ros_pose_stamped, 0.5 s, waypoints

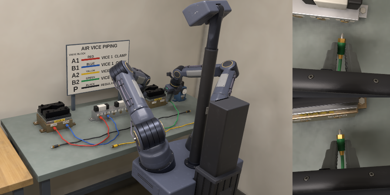R 580 -362 70, 33 -1 -94, -2 -100 0, 12. L 584 -78 69, 35 1 -93, 2 -100 0, 12. Base. Camera -858 959 861, 73 -57 -38, -59 -80 7
right_pose: {position: {x: 0.5800, y: -0.3617, z: 0.0701}, orientation: {x: 0.985, y: -0.008, z: 0.170, w: 0.002}}
right_gripper: {position: 0.0125}
left_pose: {position: {x: 0.5842, y: -0.0777, z: 0.0693}, orientation: {x: -0.984, y: -0.008, z: -0.180, w: 0.003}}
left_gripper: {position: 0.0125}
base: {forward: 0.0000, left: 0.0000, turn_left: 0.000}

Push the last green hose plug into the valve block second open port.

right_pose: {position: {x: 0.5924, y: -0.3589, z: 0.0338}, orientation: {x: 0.985, y: -0.002, z: 0.171, w: 0.001}}
right_gripper: {position: 0.0003}
left_pose: {position: {x: 0.5962, y: -0.0777, z: 0.0329}, orientation: {x: -0.984, y: 0.001, z: -0.180, w: 0.002}}
left_gripper: {position: 0.0000}
